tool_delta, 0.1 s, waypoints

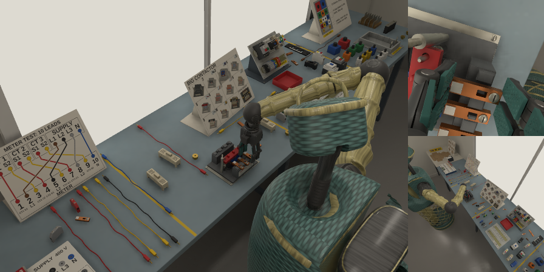R 199 1210 1228, 0 100 -1, 72 0 -69, 57. Base. Camera 1298, 0 67 74, 100 0 0

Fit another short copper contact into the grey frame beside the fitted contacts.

R500499507500500500494 B500500500
